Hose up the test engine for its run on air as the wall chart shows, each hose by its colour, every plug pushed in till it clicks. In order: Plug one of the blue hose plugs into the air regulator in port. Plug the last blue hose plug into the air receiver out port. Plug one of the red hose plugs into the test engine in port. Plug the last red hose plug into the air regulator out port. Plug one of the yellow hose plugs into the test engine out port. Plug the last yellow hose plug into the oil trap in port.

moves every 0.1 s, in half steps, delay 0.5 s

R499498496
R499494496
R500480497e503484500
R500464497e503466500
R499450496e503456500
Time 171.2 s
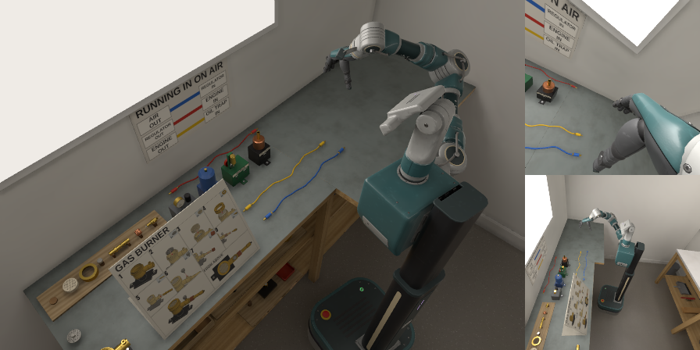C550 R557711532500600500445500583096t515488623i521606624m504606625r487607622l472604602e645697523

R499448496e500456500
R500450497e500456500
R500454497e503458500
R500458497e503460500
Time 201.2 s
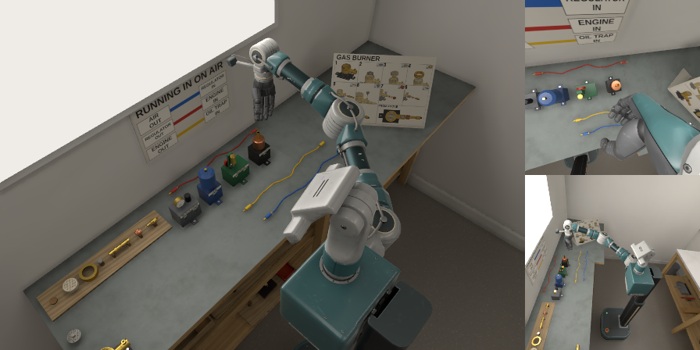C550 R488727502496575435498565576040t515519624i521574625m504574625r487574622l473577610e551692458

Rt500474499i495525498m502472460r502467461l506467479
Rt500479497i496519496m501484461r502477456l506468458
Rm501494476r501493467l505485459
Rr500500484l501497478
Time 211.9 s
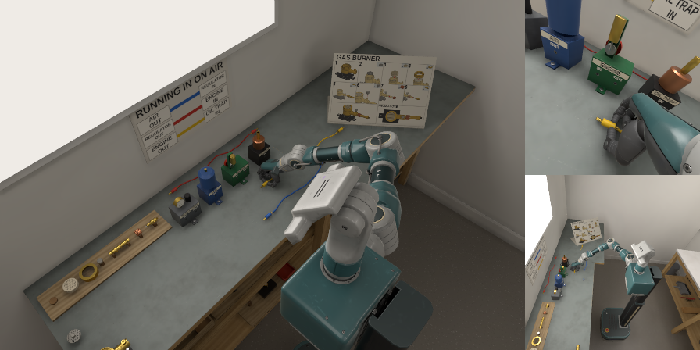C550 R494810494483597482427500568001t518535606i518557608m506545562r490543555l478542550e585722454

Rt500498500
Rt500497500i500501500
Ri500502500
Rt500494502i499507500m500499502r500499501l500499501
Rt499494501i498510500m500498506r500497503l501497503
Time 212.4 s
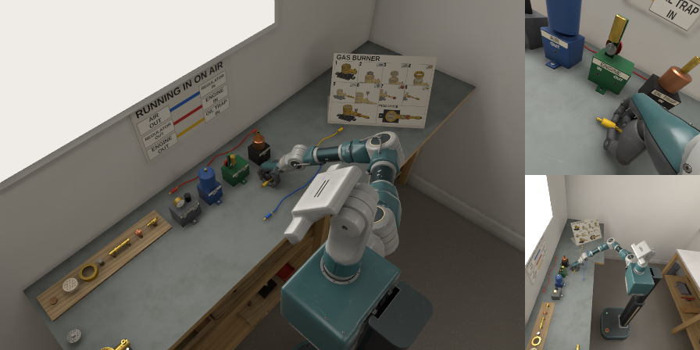C550 R494810494483597482427500568002t518534606i518558608m506545562r490543555l478542550e585722454

Ri499508500m500498507r500499504l500499504
Rt499497500i500503500m500499507r500500506l501499506
Ri500499500m500500506r500499506l501499505
Rr500500504l500500503
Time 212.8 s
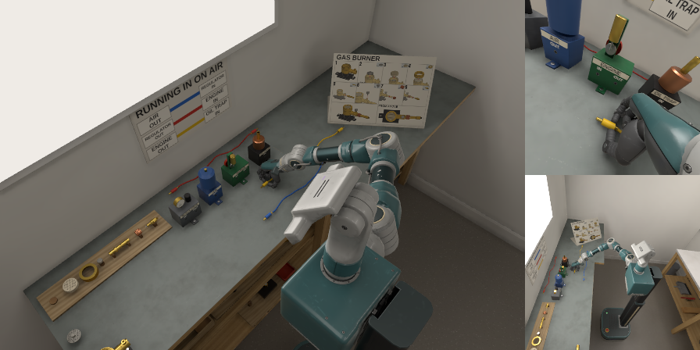C550 R494810494483597482427500568007t518530606i518561608m506545563r490543556l478542551e585722454

Rt500501500r500499504l501499503
R501498497t500504499i501497498m500500499r500500501l501500500
R501494497i500498499m500500497r500500498l501500498
R504474500500500500500t500500501i500501500m500500501r500500501l500500501
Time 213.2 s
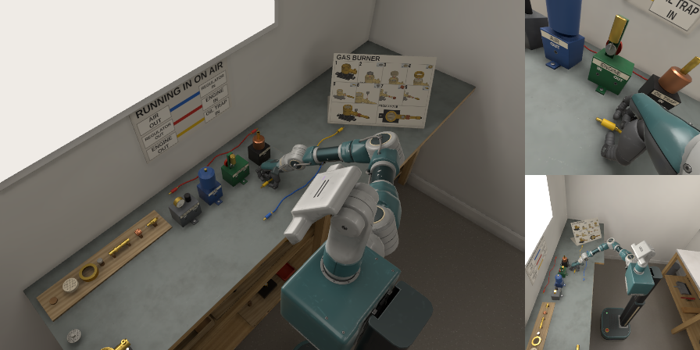C550 R494810494483597482427500568014t517526606i517568608m506543572r490541562l478540557e585722454

R511454498t500498501
R517438482r500500502l500500502e532470494
R518436458r500500501e546464487
R512452426
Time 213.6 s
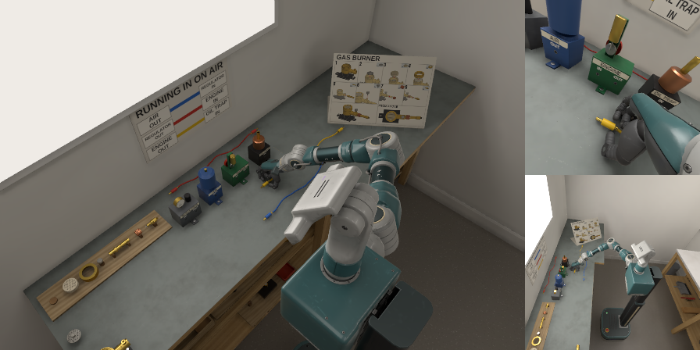C550 R494809494483597482427500568010t517529605i518565607m506543572r490541564l479539558e585722454

R506476401
R500492393
R500498393499500498500
R499506403
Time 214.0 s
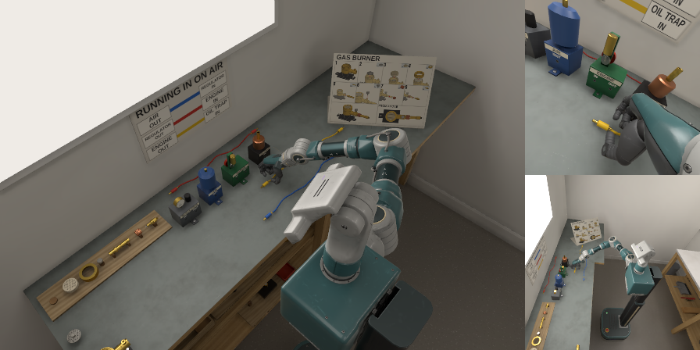C550 R497798491483597482427500568013t517527606i517567607m506543574r490541566l479539560e592716453

R501516421
R500530452
R500538481
R500528496
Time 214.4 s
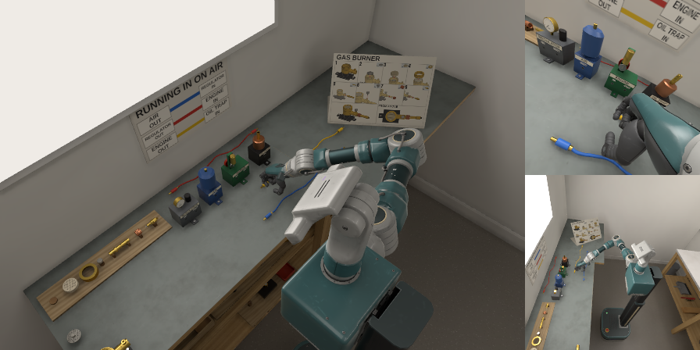C550 R498795469483597482427500568013t517527606i517567607m506543574r490541566l479539560e600714449

hold
hold
R501498497
hold
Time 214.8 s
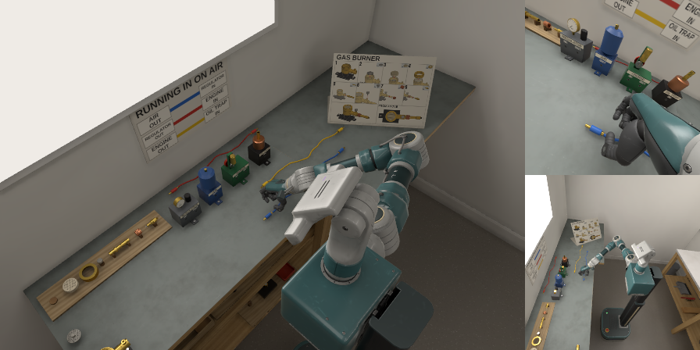C550 R499800459484597482427501568013t517527606i517567607m506543574r490541566l479539560e600717449

hold
R498502497
R497504495
R495506492
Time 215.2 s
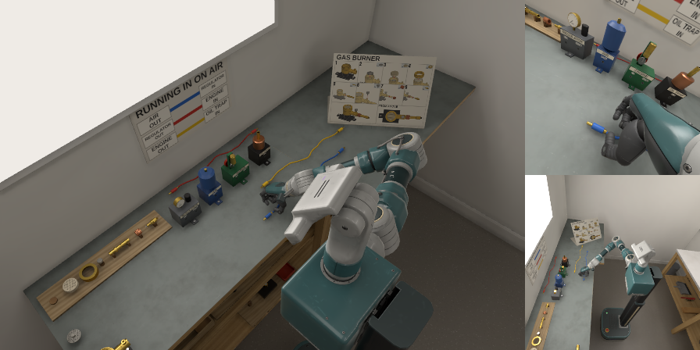C550 R499802459484597481427501568013t517527606i517567607m506543574r490541566l479539560e599718449

R495508492
R496508491
R497508492
R496508491
R495508492
